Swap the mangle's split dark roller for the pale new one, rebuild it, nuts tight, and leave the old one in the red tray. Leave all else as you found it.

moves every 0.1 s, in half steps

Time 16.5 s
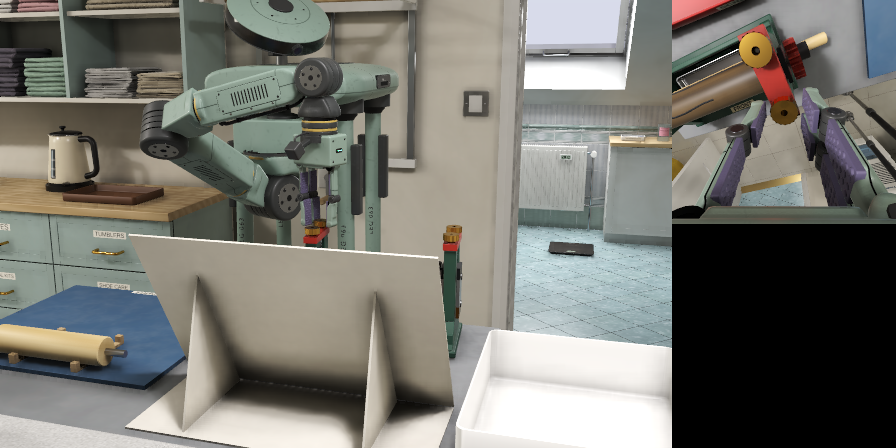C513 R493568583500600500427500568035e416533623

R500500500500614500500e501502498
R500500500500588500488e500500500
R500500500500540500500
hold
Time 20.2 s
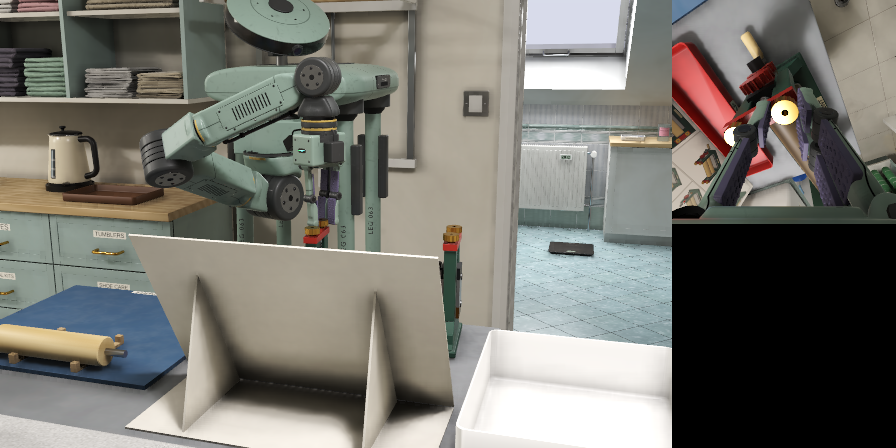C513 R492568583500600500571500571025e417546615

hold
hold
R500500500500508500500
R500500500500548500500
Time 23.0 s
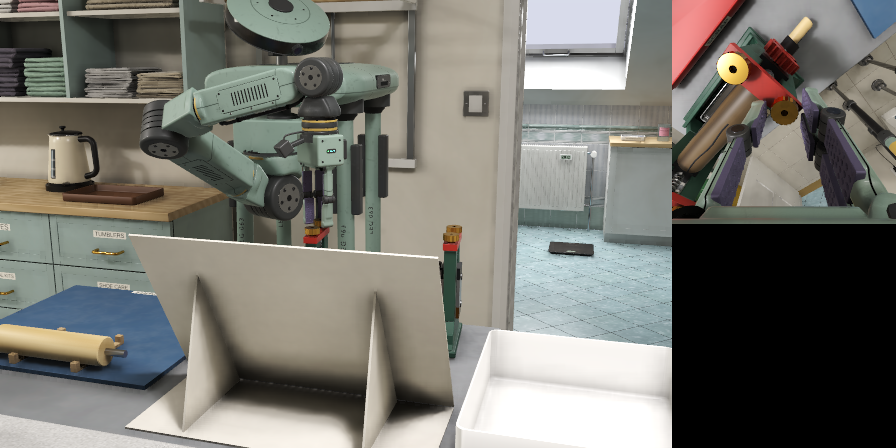C513 R493568583500600500460500592033e416533623

hold
hold
R500500500500500500496
hold
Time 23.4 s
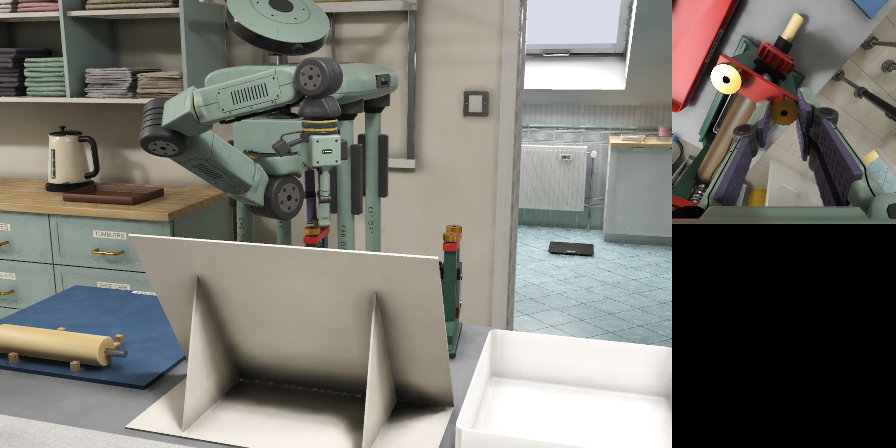C513 R493568583500600500469500595025e416532624

R500500500500492500500
R500500500500452500500
R500500500500408500500e501544470
R500500500500392500500
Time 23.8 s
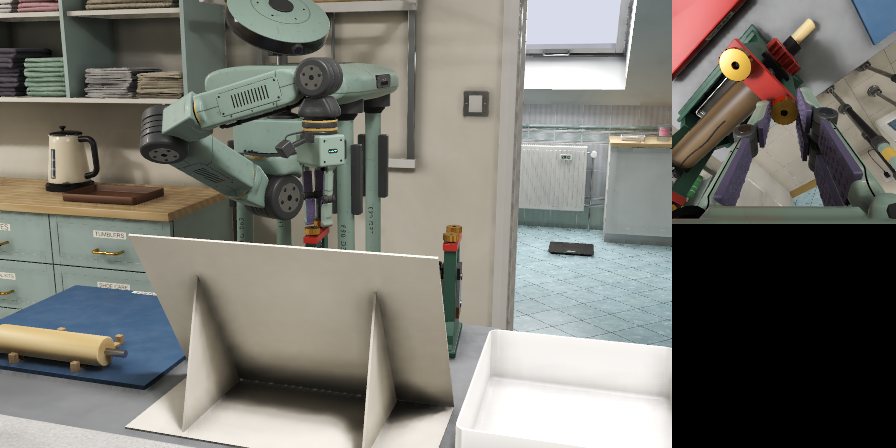C513 R493568583500600500446500584025e416537620

R500500500500388500500
R500500500500388500500e503520488
R500500500500386500500e501494503
R500500500500386500500e500498500
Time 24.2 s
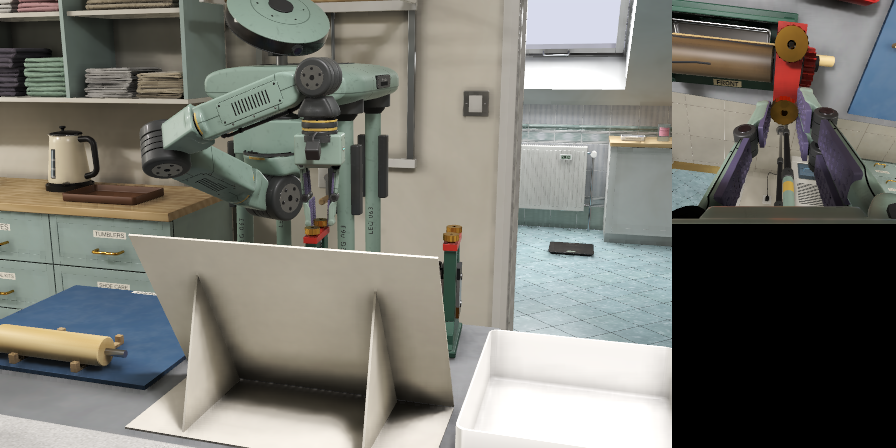C513 R493568583500600500400500504025e416541617

R501500498500386500500e501502498
R501500498500386500500e500494504
R501500498500386500500e500500500
R501500498500386500500e500500500
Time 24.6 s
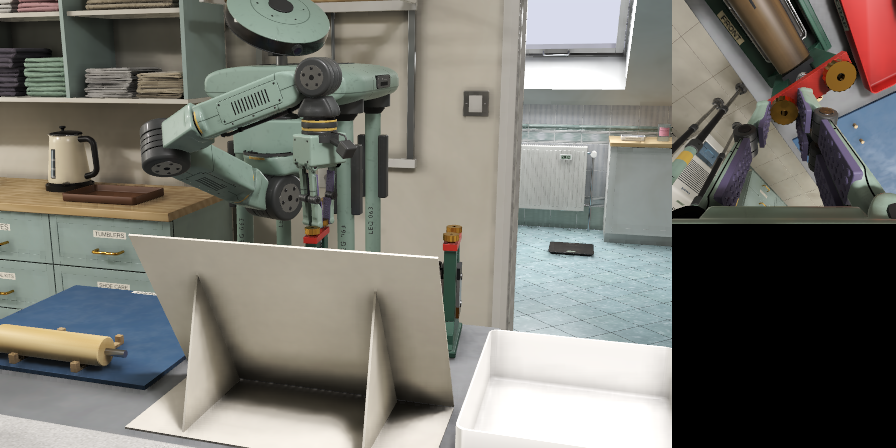C513 R492568583500600500432500426025e416542617

R501500498500388500500e501502498
R501500498500388500500e501502498
R501500498500386500500e498494503
R503500499500386500500e500500500
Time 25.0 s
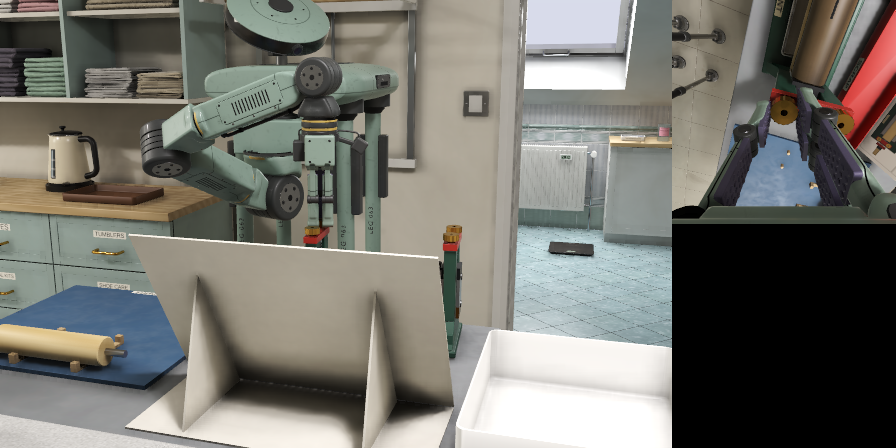C513 R492568583500600500502500400025e416541617

R503500499500388500500e500502500
R502500501501386498500e498496503
R502500501501388498500e498504499
R502500501500390500500e500502500
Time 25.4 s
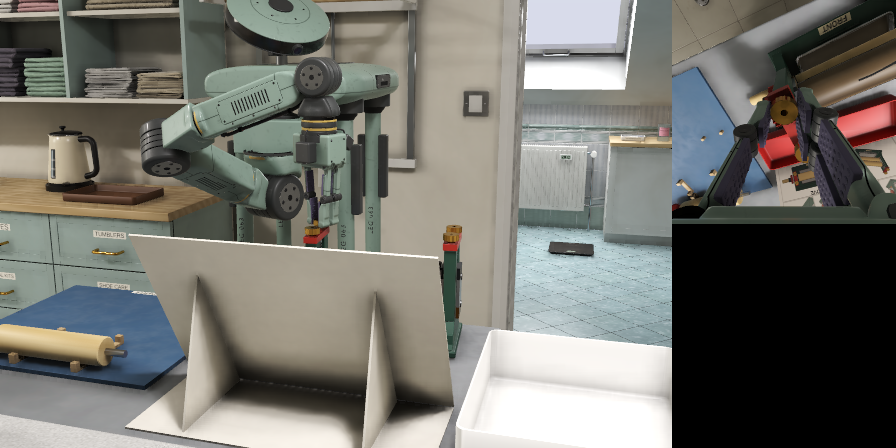C513 R492568583500600500583500444025e416542617

R502500501500386500500e501502498
R502500501500386500500e499504497
R502500501500388500500e498494503
R502500501500386500500e501504498
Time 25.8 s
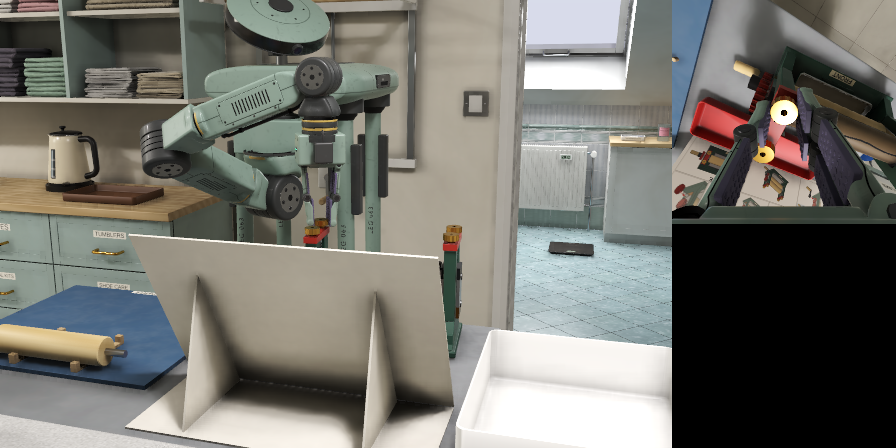C513 R492568583500600500596500528025e416541617

R502500501500396500500
R500500500501436498500
hold
R500500500500496500500
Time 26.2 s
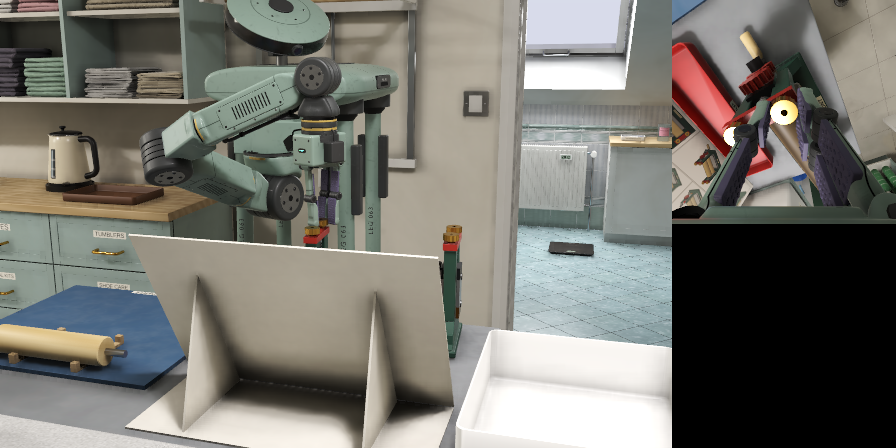C513 R493568583500600500571500570025e417545615

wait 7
R500502500500500500510
hold
hold
hold
hold
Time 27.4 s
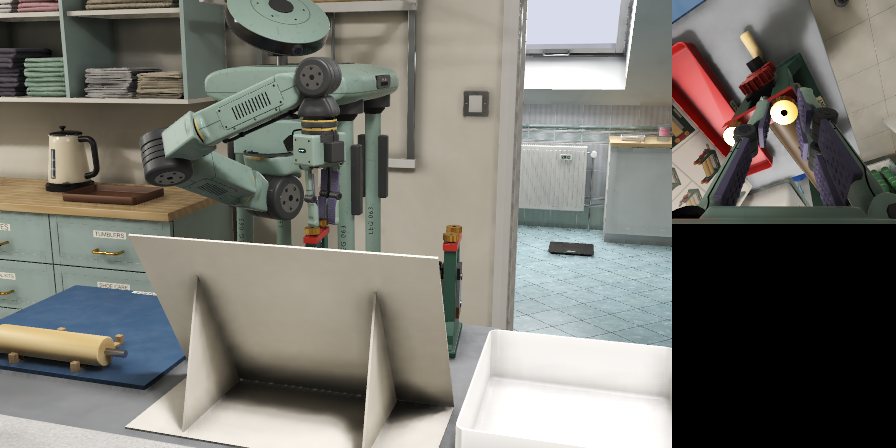C513 R493568583500600500571500571025e417546615

hold
hold
hold
R499500502500526500500
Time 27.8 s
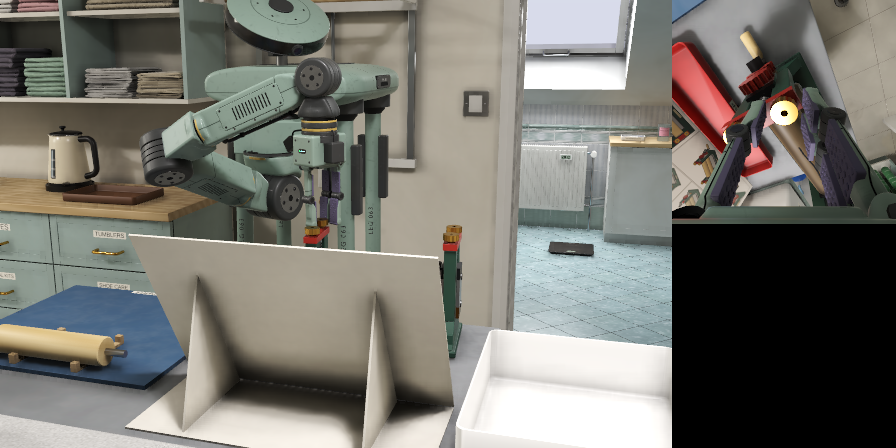C513 R493568583500600500571500571035e417546615

R500500500500572500500
R500498500500604500500
R500498500500612500500e495450532
R500500500500612500500
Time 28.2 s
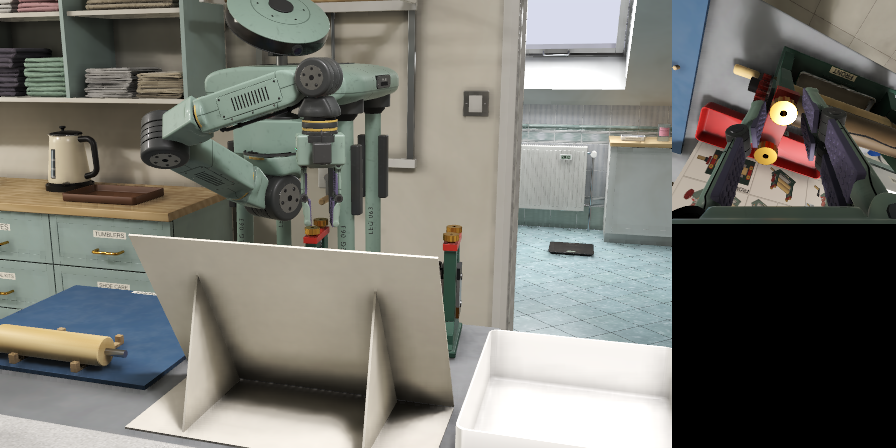C513 R493568583500600500600500499035e416538620

R500500500500612500500e498468522
R500500500501612498500e499486509
R500500500501614498500e498498503
R500500500500614500500e499506497
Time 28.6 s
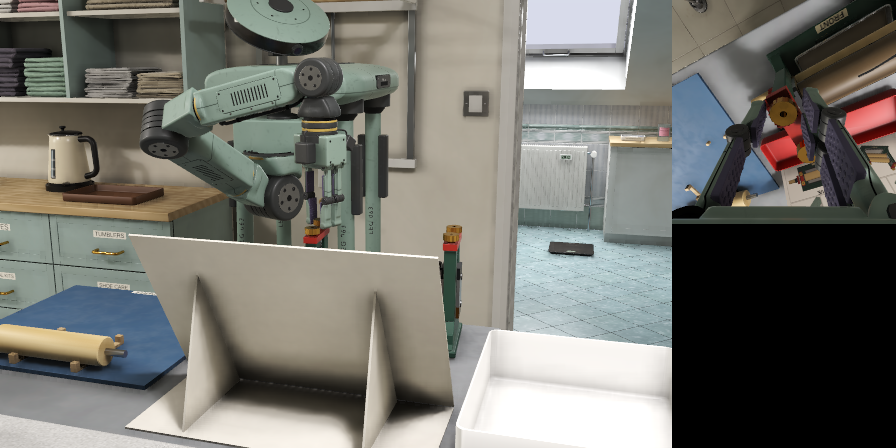C513 R493568583500600500565500424035e416533623

R500498500500614500500e499504497
R500498500500614500500e499498502
R500500500500614500500e498502499
R500500500500612500500e499506497
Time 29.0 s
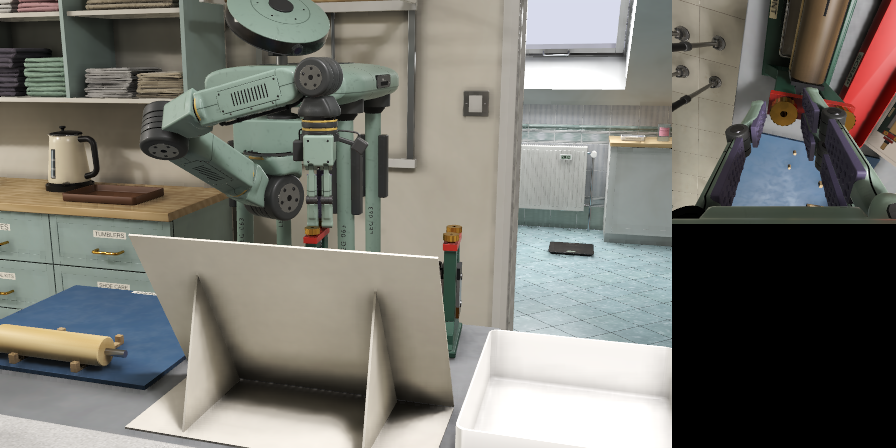C513 R493568583500600500483500401035e416534623

R500500500500610500500e501496503
R500500500500612500500e499498502
R500500500500614500500e499498502
R500502500500610500500e501496503
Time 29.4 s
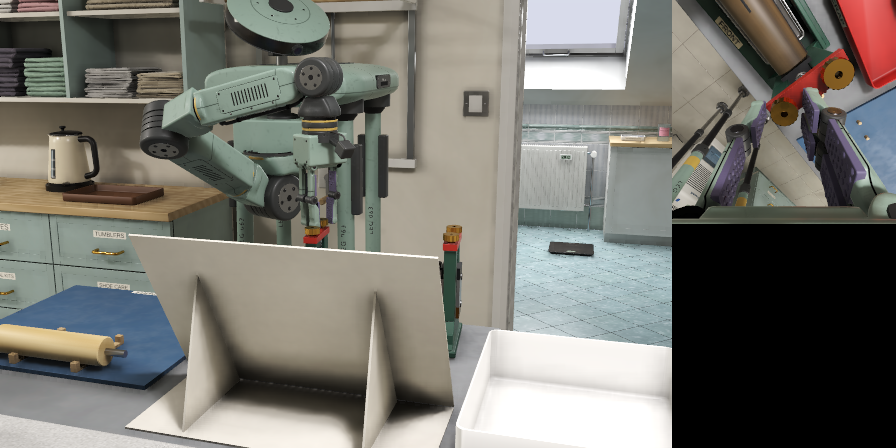C513 R493568583500600500415500447035e416533623

R500500500500614500500e500500500
R500500500500616500500e499504497
R500500500500614500500e500500500
R500500500500610500500e500502500
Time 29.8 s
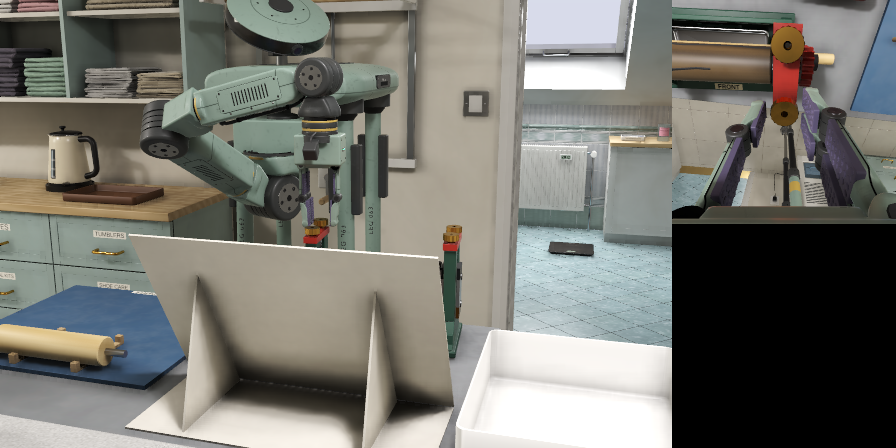C513 R493568583500600500405500532035e416533623

R500500500500614500500e499506497
R500500500500612500500e500500500
R500500500500612500500e499498502
R500500500500588500488
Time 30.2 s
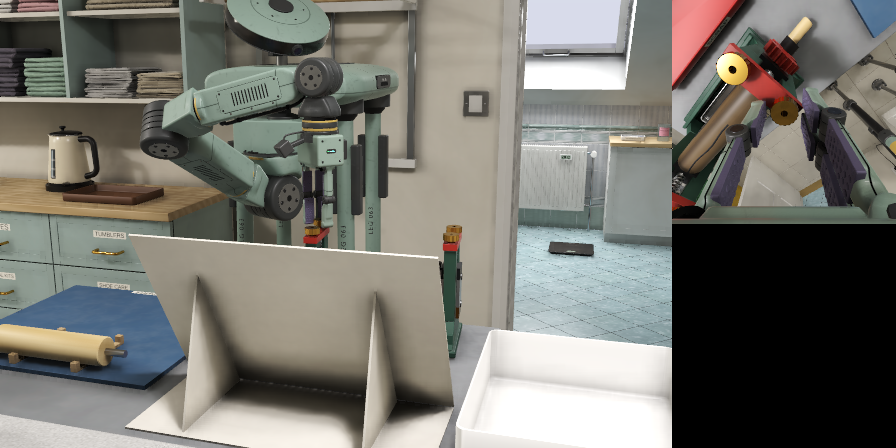C513 R493568583500600500460500592035e416533623

R500500500500542500500
hold
hold
hold
hold
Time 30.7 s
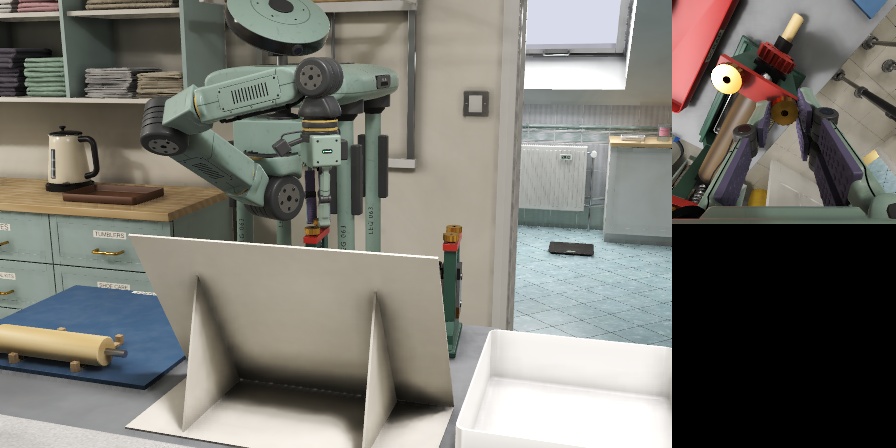C513 R493568583500600500470500595025e416532624

R500500500500474500496e498518487
R500500500500428500500
R500500500500396500500
R500500500500388500500
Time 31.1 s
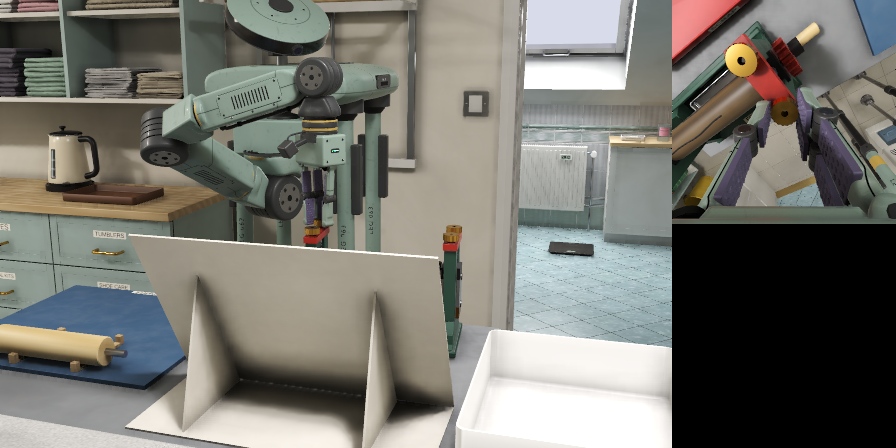C513 R493568583500600500429500571025e416538620

R500500500500388500500e503526483
R500500500500388500500e502518489
R500500500500386500500e500506496
R500500500500386500500e500492504
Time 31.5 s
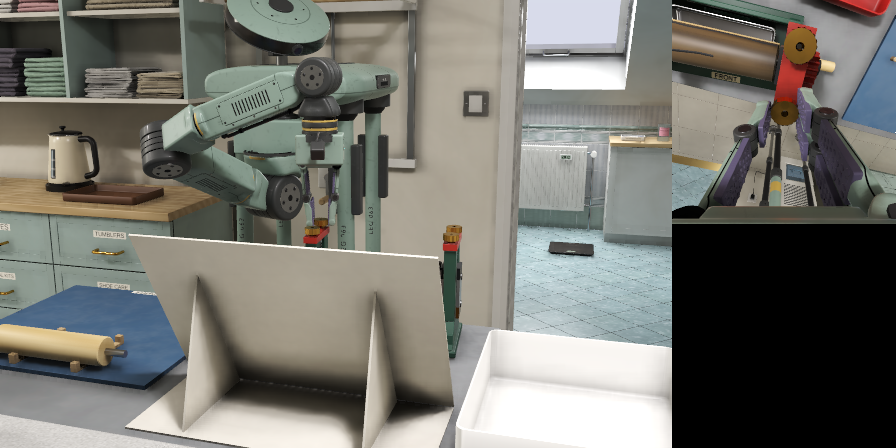C513 R493568583500600500400500494025e416542617

R500500500500386500500e500500500
R500500500500386500500e500502500
R500500500500388500500e500494504
R500500500500388500500e500500500
